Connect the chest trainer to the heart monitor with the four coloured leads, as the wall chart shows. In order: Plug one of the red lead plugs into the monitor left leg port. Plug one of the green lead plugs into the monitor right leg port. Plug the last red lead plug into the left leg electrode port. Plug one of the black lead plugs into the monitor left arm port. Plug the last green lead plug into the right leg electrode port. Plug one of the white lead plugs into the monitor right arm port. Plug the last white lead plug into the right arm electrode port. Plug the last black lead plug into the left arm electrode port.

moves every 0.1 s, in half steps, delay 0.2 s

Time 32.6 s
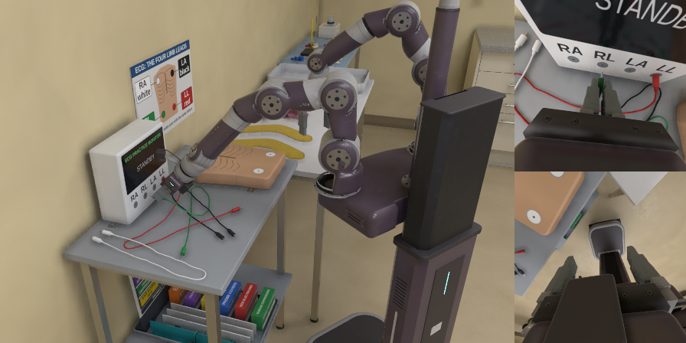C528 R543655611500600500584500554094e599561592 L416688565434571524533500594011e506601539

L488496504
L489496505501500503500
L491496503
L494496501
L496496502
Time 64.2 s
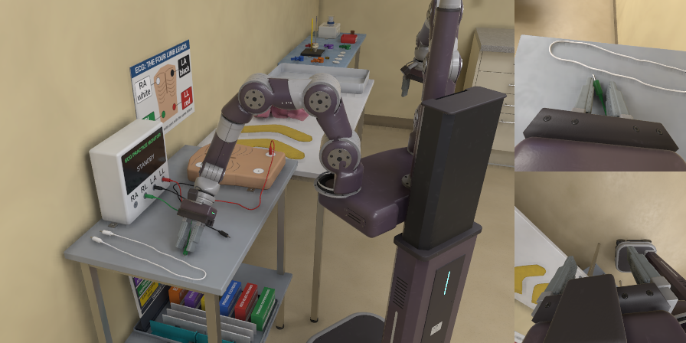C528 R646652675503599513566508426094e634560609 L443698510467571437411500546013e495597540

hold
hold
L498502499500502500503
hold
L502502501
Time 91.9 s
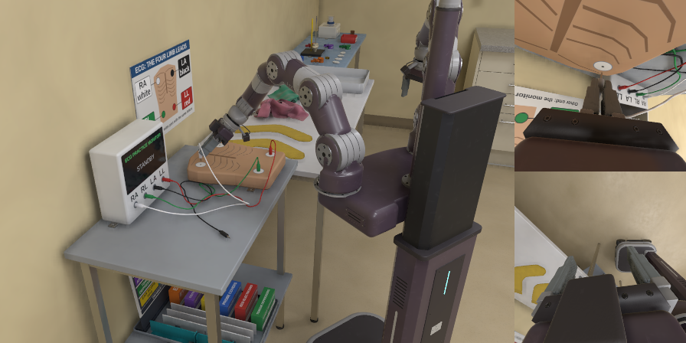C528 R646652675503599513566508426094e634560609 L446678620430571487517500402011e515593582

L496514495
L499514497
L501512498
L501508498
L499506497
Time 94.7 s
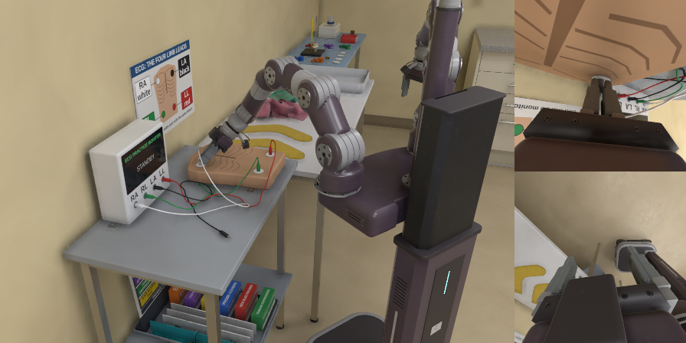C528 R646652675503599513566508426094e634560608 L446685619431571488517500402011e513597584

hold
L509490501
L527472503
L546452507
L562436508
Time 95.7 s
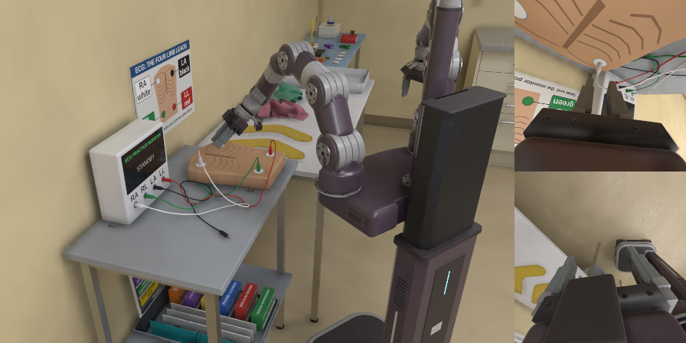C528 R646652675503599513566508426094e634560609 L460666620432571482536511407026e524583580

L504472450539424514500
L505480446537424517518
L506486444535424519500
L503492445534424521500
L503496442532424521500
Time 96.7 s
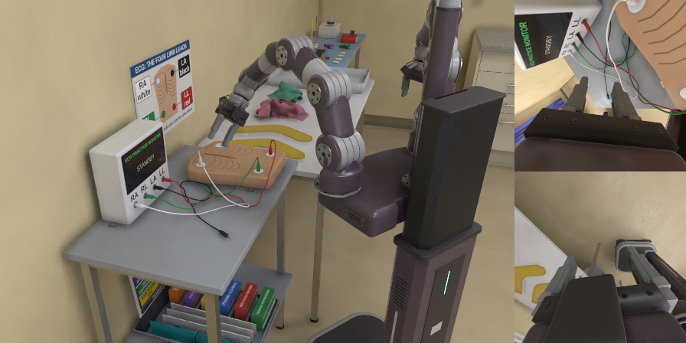C528 R646652675503599513566508426094e634560609 L462658592458574448566565537044e520581572

L504512440519424529500
L502516439518424531500
L503518437514426533500
L503518437511426534500
L502520439509426533500
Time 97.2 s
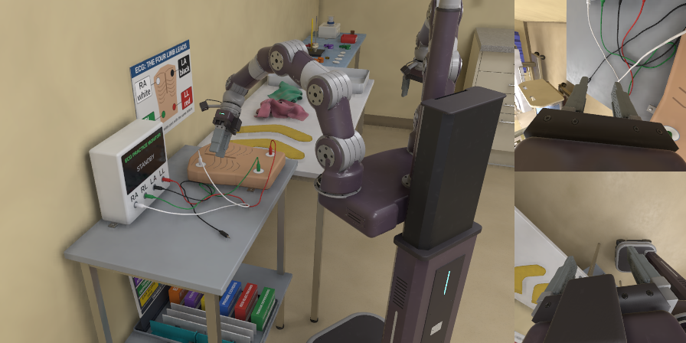C528 R646652675503599513566508426094e634560609 L463661577475575438512566574044e515583568

L502522439507426533500
L502524439504426534500
L505526438501426534500
L504526440498426535500
L504530440496426535500
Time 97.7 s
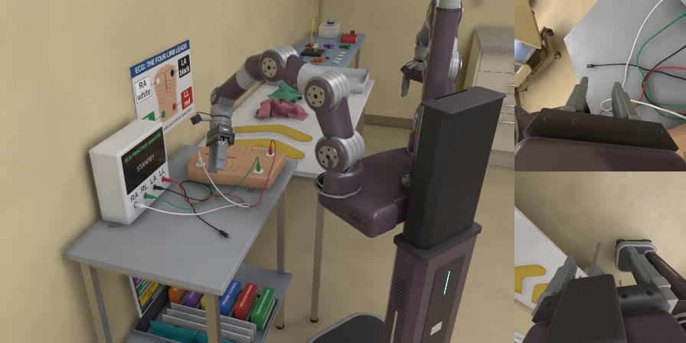C528 R646652675503599513566508426094e634560609 L464668561496574433442553562044e508586563

L503530442494428534500
L506532441491428535500
L506534444489428534500
L506536448486430532500
L508538452484432530500
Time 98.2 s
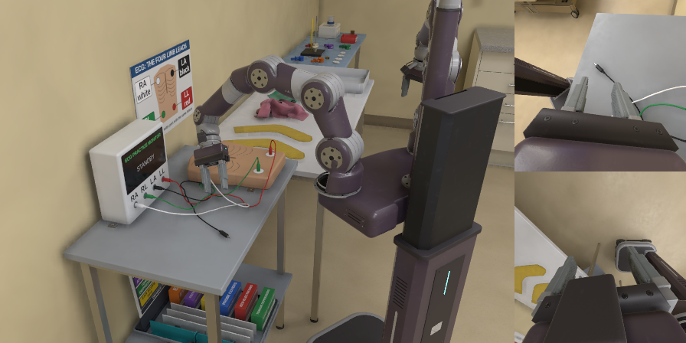C528 R646652675503599513566508426094e634560609 L465676545519573434404528504044e500592556

L508538460485440526500
L509538468486452522500
L507528478490470515500
L504512491496488507500
hold
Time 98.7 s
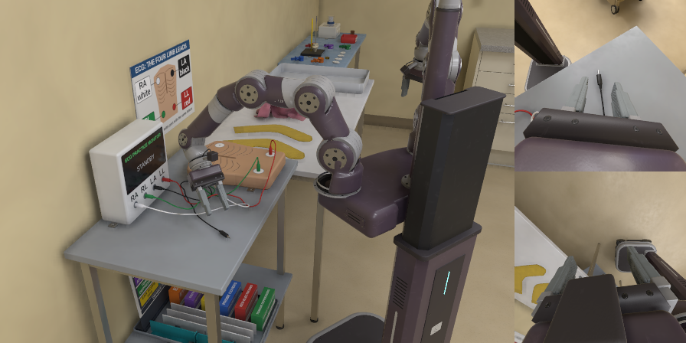C528 R646652675503599513566508426094e634560609 L466687535537571439414501449044e493600551

hold
hold
hold
L507514486500504500482
L512528474502508501500
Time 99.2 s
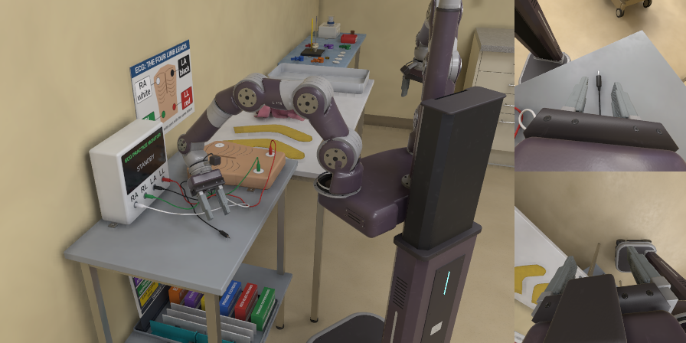C528 R646652675503599513566508426094e634560609 L467688535537571439415500448044e492600551

L515534474502508501500
L512532479500506500500
L507528486500504500500
L503524492
L502518497
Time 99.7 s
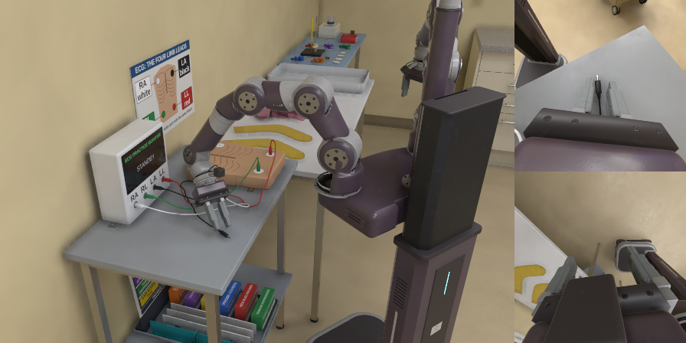C528 R646652675503599513566508426094e634560609 L469696529533571438412500453026e492603550

L501512498502502501500
L503506499
hold
L501504498500500500487
hold
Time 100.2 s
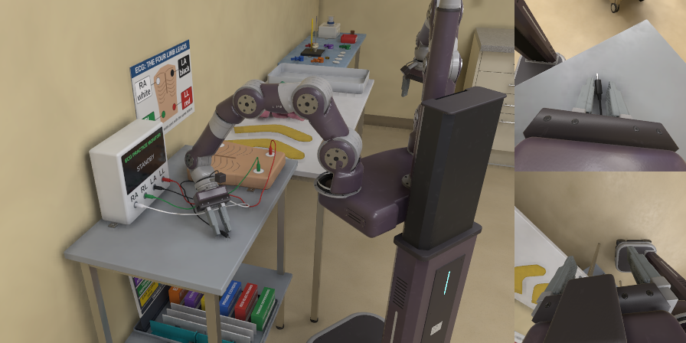C528 R646652675503599513566508426094e634560609 L469698529532571438411500454026e492605550

hold
hold
hold
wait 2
L501502498500500500494
L501500498500500500494
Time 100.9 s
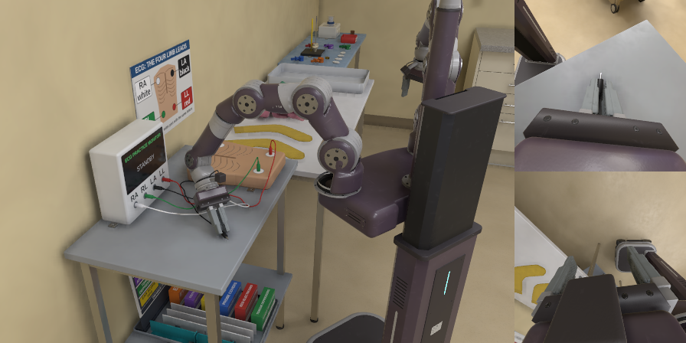C528 R646652675503599513566508426094e634560609 L469698529533571437411500454013e492605550

L501498498503502499494
L498480499505510496494
L494458501508520491494
L482442512512538482500
L468436522514552476500
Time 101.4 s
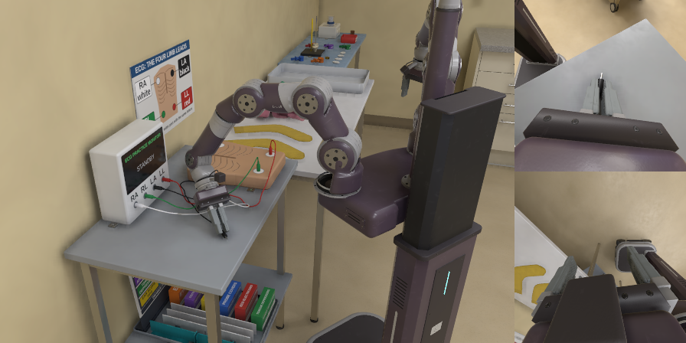C528 R646652675503599513566508426094e634560609 L469694529530572437408504461011e493601550

L460438531516560472500
L454440539516564470500
L454446544513566470500
L453448548510566471500
L454452554508568469500
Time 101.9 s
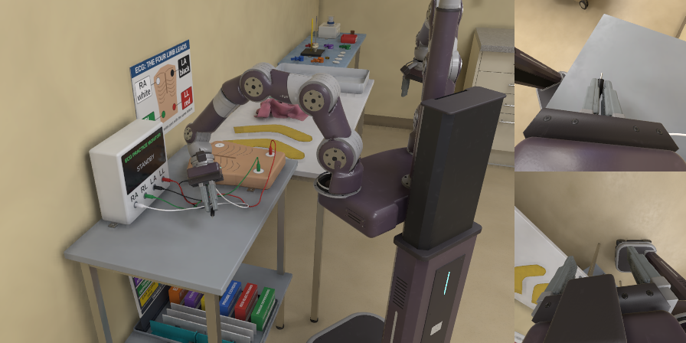C528 R646652675503599513566508426094e634560609 L458679539514575435407532516011e498592553

L457456558508568469500
L460460560506568470500
L463462562503568471500
L468466565501570469500
L469466571498572470500
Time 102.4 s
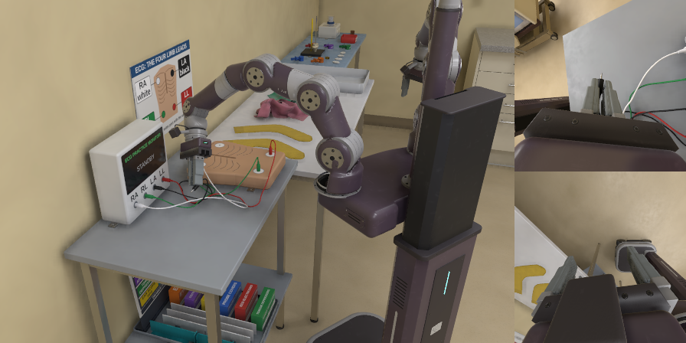C528 R646652675503599513566508426094e634560609 L447668553497577437441550563011e500588560

L473470573496572471500
L476474575494570472500
L482478577492570473500
L487480578490570472500
L492482581489570473500
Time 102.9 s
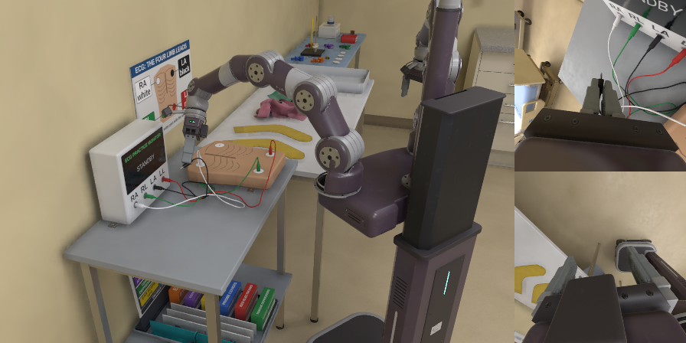C528 R646652675503599513566508426094e634560609 L439660575477578442514561578011e502589568

L495486583488572475500
L500488587484572477500
L504492587481570478500
L508496589478570478500
L512500590477570480500
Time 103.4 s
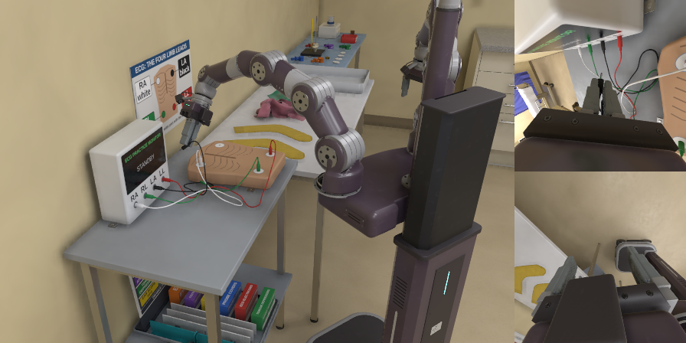C528 R646652675503599513566508426094e634560608 L438656598461578451569560540011e505592577

L517502590477568480500
L521504591476568482500
L525510589474568485500
L529514589473568487500
L534518590472566488500
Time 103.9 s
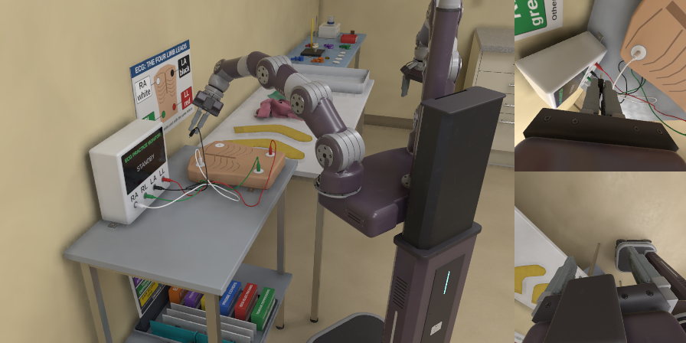C528 R646652675503599513566508426094e634560608 L442656621449577461586549482011e510599588

L537520589471564490500
L539524586469564492500
L541530583469564492500
L540534573468560493500
L539538564469558496500
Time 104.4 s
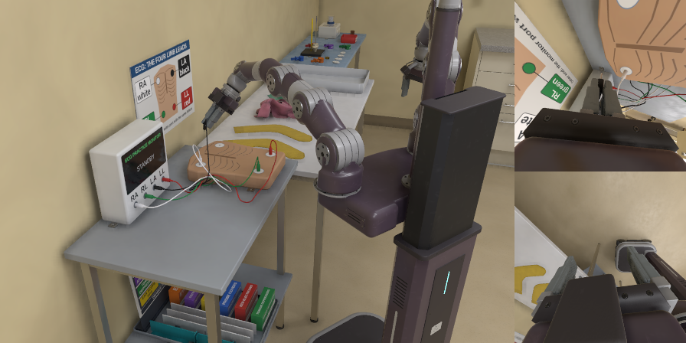C528 R646652675503599513566508426094e634560608 L452662645437574475561526425011e517610599

L530544549471552497500
L522546532475544498500
L512544515486528500500
L503538502
L499520497
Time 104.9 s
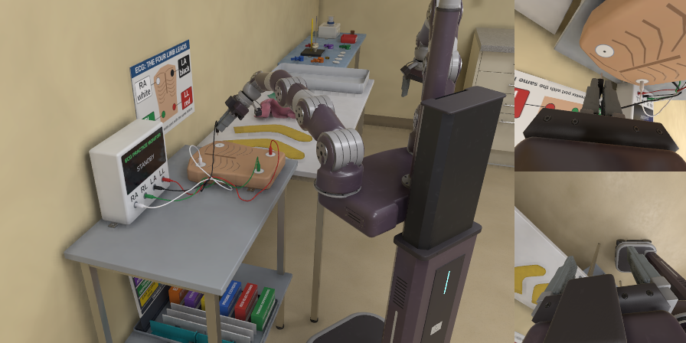C528 R646652675503599513566508426094e634560608 L460674659431571486520501402011e523619603

hold
hold
hold
hold
hold
hold
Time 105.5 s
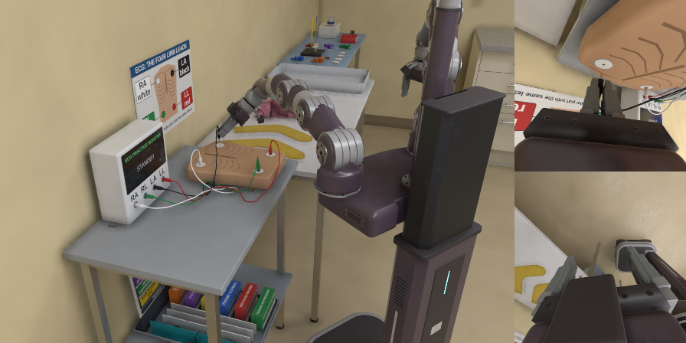C528 R646652675503599513566508426094e634560608 L460677659430571487518500402011e522620603

hold
L501506496
L502514494
L501520496
L499518497
L499514497
L501508496
L501506496
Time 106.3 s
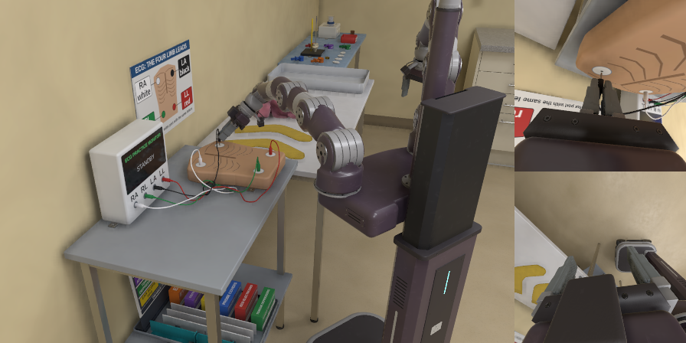C528 R646652675503599513566508426094e634560608 L460682659430571487518500402011e522622604

L499506497
hold
L498504496
hold
hold
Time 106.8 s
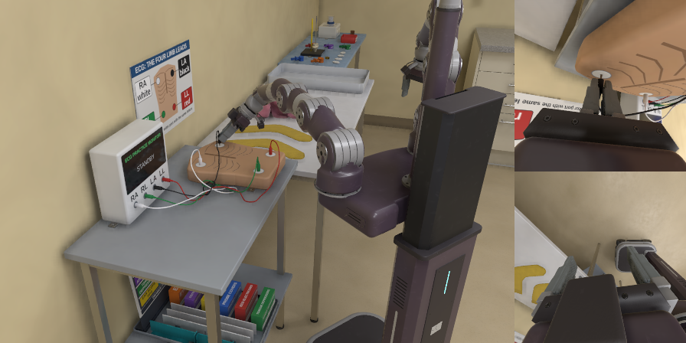C528 R646652675502599513566508426094e634560608 L460683659430570488518501402011e522623604

L498510496
L498518496
L498524496
L498530496
hold
hold
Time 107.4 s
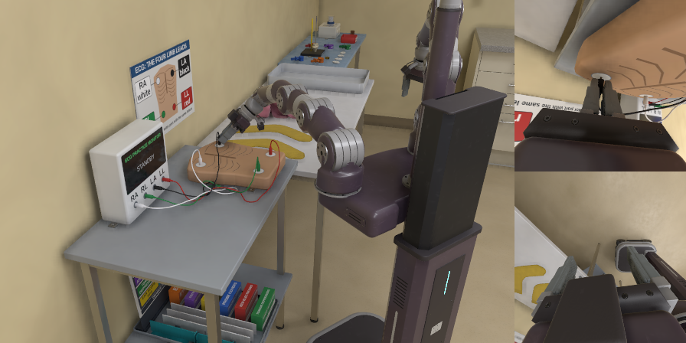C528 R647652675502599513566508426094e634560609 L460685659429570488518501402012e522626604

L499518494
hold
L499516494
L499510494
L499502494
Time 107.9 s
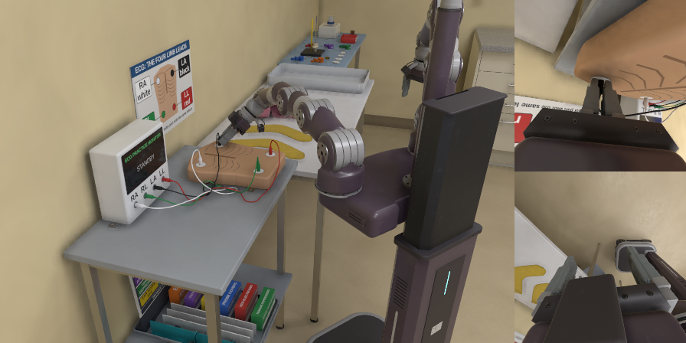C528 R646652675502599513566508426094e634560609 L460686659429569488518501402011e522626604

L501500496
L501498496
L501496496
hold
hold
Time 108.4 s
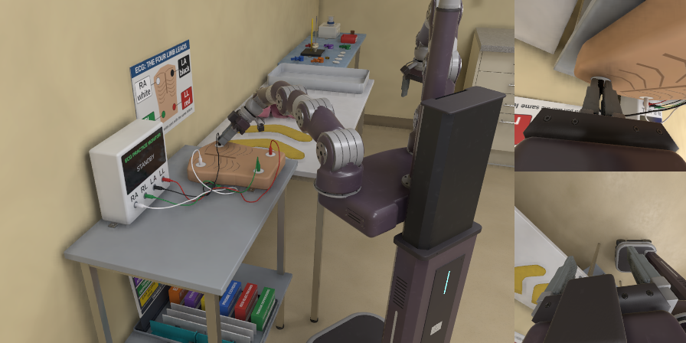C528 R646652675503599513566508426094e634560608 L460686659430570488518501402011e522624604

L501496496500500500515
hold
hold
hold
L508490498
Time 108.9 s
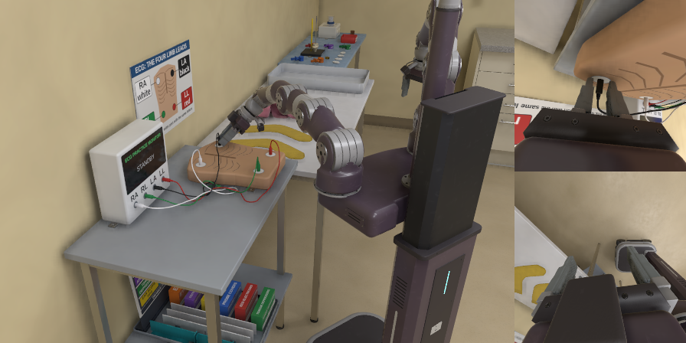C528 R646652675503599513566508426094e634560608 L460685659430570488518500402026e522624604

L528470502
L549448506
L567432508
L566416498
L555400482
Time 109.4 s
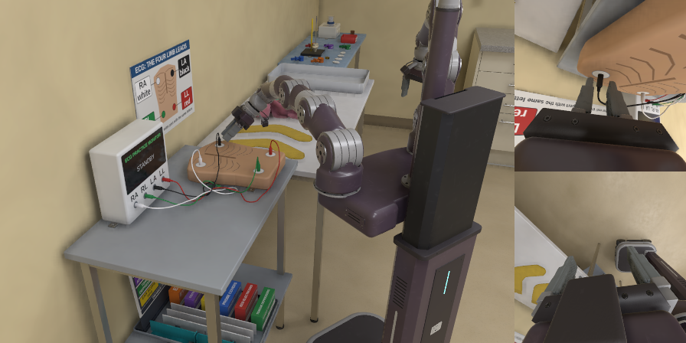C528 R646652675503599513566508426094e634560608 L468678661430570488518501402026e528615604

L542400466
L531414453
L523428455
L516438465
L507456478
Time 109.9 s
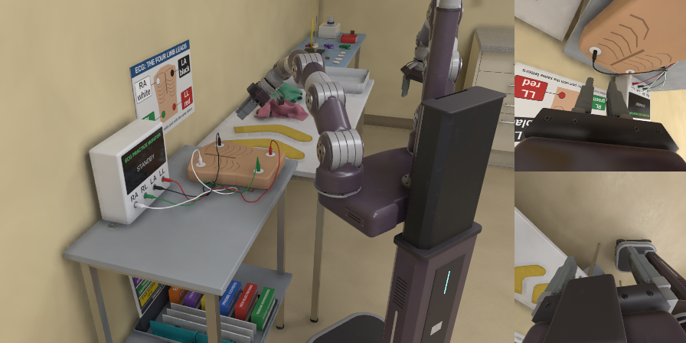C528 R646652675503599513566508426094e634560608 L480654654430570489517501401026e535592595

L502480489
hold
hold
hold
hold
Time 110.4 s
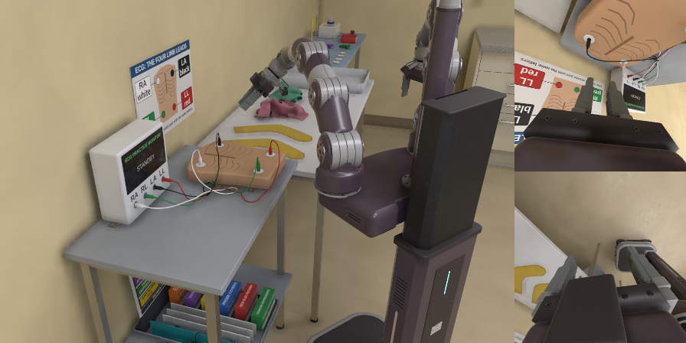C528 R646652675503599513566508426094e634560609 L482647651430570488518501402026e536588593

hold
hold
hold
hold
hold
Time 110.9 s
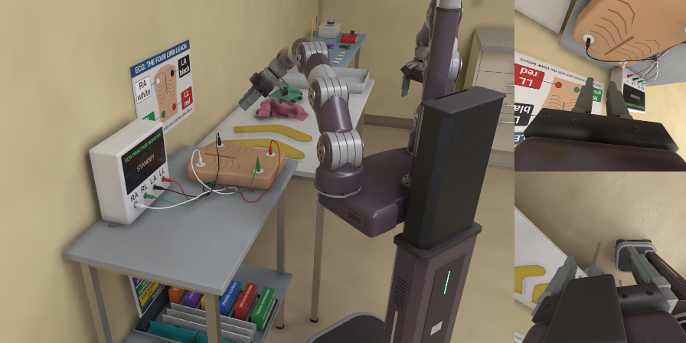C528 R646652675503599513566508426094e634560608 L482647651430570487518500402026e536588593

hold
hold
hold
hold
hold
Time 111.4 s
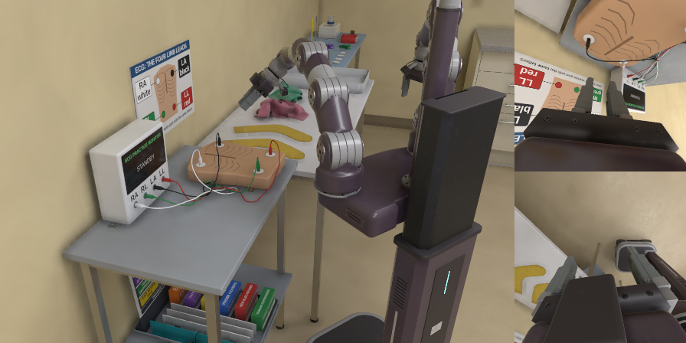C528 R646652675503599513566508426094e634560608 L482647651430570487518500402026e536588593

done
